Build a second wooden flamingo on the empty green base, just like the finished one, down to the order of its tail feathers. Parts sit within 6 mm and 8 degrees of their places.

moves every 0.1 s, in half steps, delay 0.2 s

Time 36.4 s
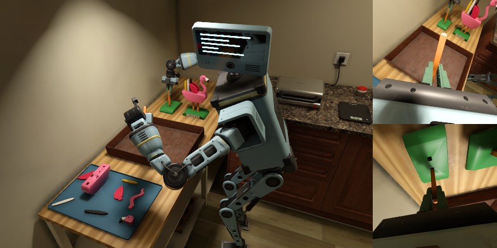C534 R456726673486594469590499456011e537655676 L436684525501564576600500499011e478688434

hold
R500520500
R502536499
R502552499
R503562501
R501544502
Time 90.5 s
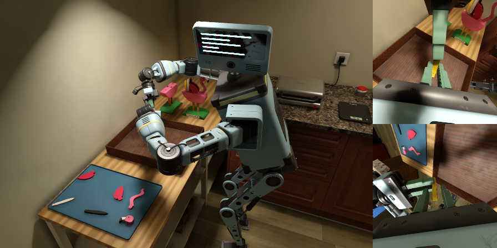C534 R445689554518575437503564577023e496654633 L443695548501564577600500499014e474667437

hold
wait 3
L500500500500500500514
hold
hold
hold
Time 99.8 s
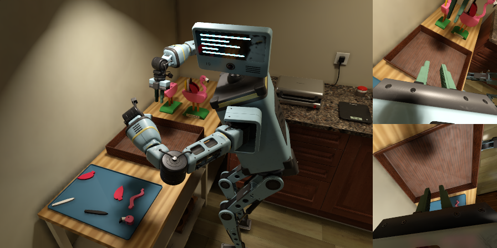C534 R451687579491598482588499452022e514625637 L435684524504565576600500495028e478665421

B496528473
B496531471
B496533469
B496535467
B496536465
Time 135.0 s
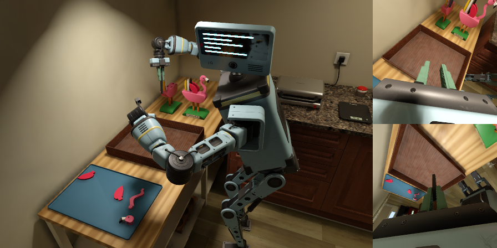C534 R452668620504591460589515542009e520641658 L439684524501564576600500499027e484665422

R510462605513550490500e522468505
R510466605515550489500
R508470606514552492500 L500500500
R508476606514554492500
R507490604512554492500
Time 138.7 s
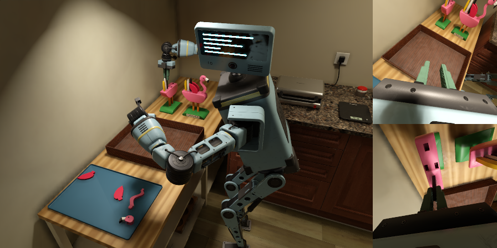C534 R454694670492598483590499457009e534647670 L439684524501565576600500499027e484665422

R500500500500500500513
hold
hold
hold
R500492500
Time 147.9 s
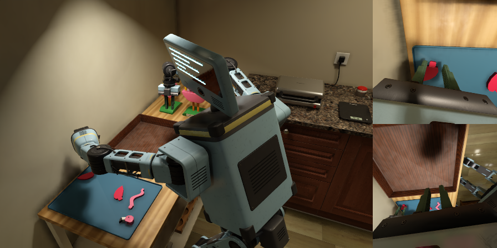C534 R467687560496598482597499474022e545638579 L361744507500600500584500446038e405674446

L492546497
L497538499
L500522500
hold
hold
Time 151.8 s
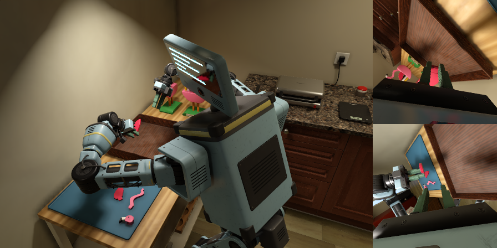C534 R449679551461576449546565561030e544657583 L424703527538576553408535516018e401673423

L558474542539542524500e503508531
L549472531531532519500
R502500499 L538478520522520514500
L521486508512510508500
L507496501
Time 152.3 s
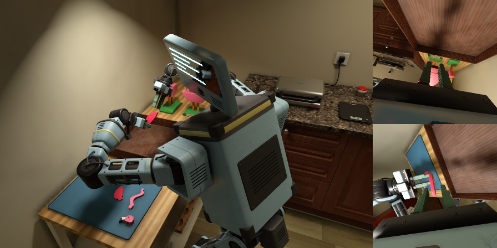C534 R449679551461576449546565561030e544657583 L438697538544566561417504556018e402675431

hold
hold
hold
R500504489499496498500
R496510477500496496500
R489522472
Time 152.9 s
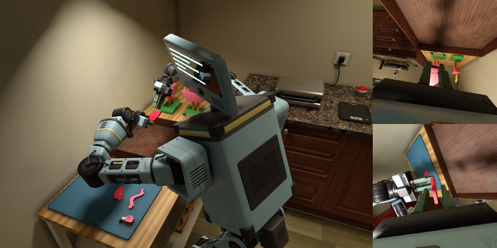C534 R449679551461576449546565561030e544657583 L440696539545564562419500559018e402676431

R484530474500498500500
R485532481
R489524485
R494514492
hold
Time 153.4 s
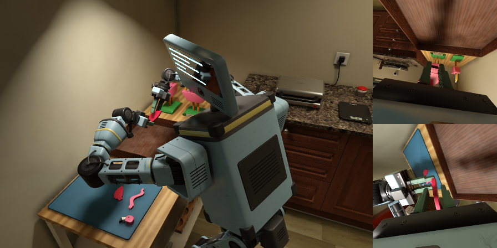C534 R446686545463577448546564562030e540660581 L440696539545564562419500559018e402676431

hold
hold
hold
R500498500500500500470
hold
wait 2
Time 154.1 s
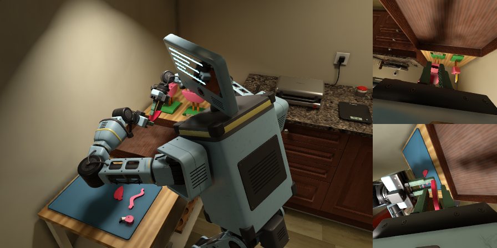C534 R446687544463577448546564562025e540660581 L440696539545564562419500559018e402676431

hold
hold
L500500500500500500520
hold
hold
hold
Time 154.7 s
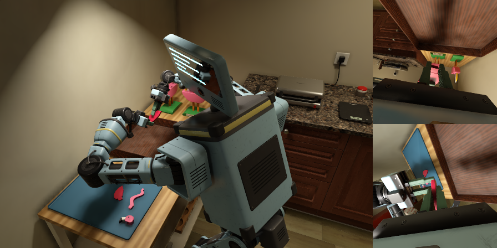C534 R446687544463577448546564562009e540660581 L440696539544565562419500558026e402676431

R505508506 L494492492
R513518518 L483476477497500499500
R525510531 L469470455488492499500
R536488536 L459478433474482496500
R540456535 L454496413465476496500
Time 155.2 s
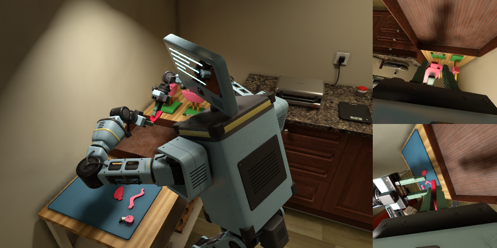C534 R448689547463577448546564562009e542661582 L437693535544565561418501558038e402675429

R534430526 L454514402461472496500e499470430
R528414518 L454530398459468497500e503474429
R525408513499500498500 L456540397462468498500e507484429
R524408509 L458548398462468499500
R522406510 L459552400463466501500
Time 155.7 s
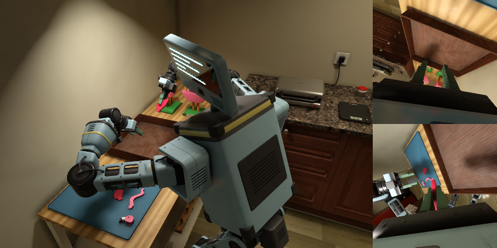C534 R456673554463577448546564562009e549656585 L425695511534582547407520532038e401667412

R521414508 L461558404467466504500
R519422509e503456492 L464562405469466505500
R518438510e505464491 L464566406469464505500
R515454509e506470493 L465568408470462507500
R510474507e505484496 L468576414469462510500
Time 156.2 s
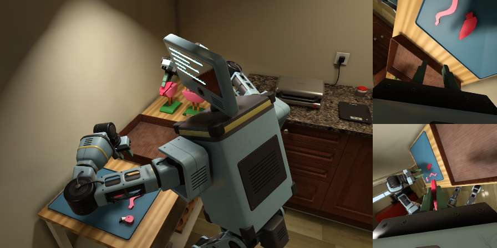C534 R462650557463577448546564562009e550644583 L415710484520594529403523494038e406666394

Re499496498 L468578420472462511500
L472586429472462511500
L478586442475462513500
L485582463482470513500
L493570484490484507500
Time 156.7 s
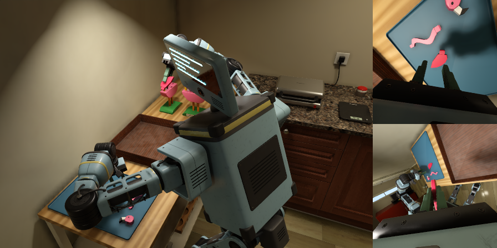C534 R464645558464577448546564562009e550640582 L408731462505600507411508455038e411668382

L498548496496494502500
L500522500
hold
hold
hold
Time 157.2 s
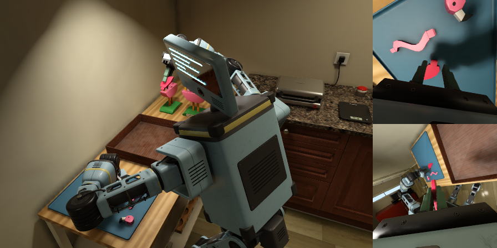C534 R464645558464577448546564562009e550640582 L406744458500600500416500445038e411672383

hold
L501518502
L501538502
L503544501
L501536502
R500498500 L500522500
hold
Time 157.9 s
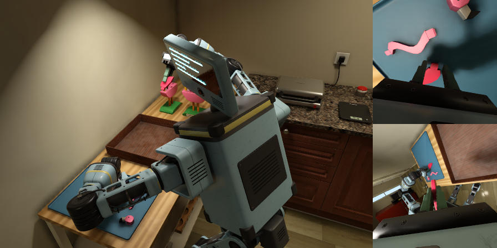C534 R464645558464577448546564562009e550640582 L407751458500600500416500446038e410674385

hold
hold
L500500500500500500462
hold
hold
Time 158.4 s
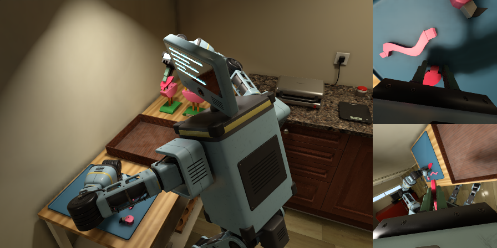C534 R464645558464577448546564562009e550640582 L407753458500600500416500446038e410674385

hold
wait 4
L501474502502504499500
L502444505505510498500
L505424522514524492500
L511416539523538487500e503472488
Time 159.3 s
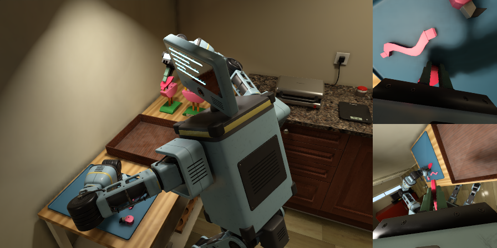C534 R464645558464577448546564562009e550640582 L407752458501600501416501446018e410674385

L516414554529544487500
L519418566531546486500
L521424576534546487500
L521424581535544491500
L522426582537542494500
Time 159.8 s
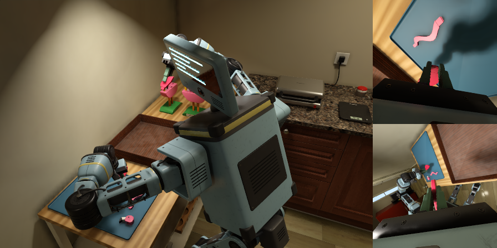C534 R464645558464577448546564562009e550640582 L410730470514597519404518479018e410668383

L523428586538540496500
L523430586539538498500
L522428589539536500500
L521426589539532500500
L522426589538530502500e485498559
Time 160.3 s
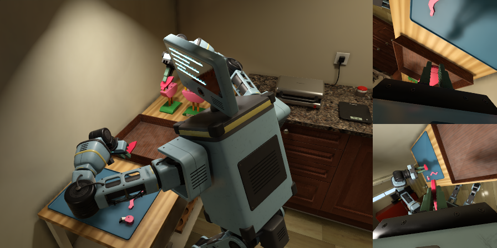C534 R464645558464577448546564562009e550640582 L415710493531585542405522524018e406669393

L522426587537528503500e487494559
L521428581533524505500
L516440565526516504500
L510454546519510503500
L506476524
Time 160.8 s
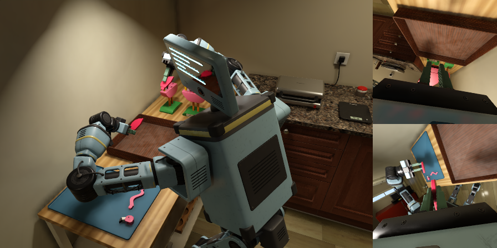C534 R464645558464577448546564562009e550640582 L421690517543569558416506554018e402668410

L502492505504502500500
hold
hold
hold
hold
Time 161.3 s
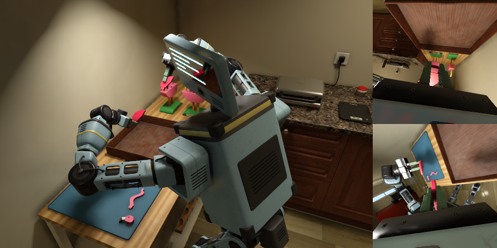C534 R464645558464577448546564562009e550640582 L422684523545564562419500559018e401668415

B500498502
B501495505
L501500502 B502491508
B502487512
B502484515
B503481519
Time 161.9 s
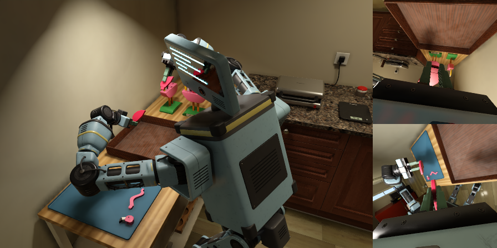C534 R463645559465577447545564563009e550640583 L422684523544564563418500557018e403668414

B504478522
B505475524
B505472527
B505469529
B506467532
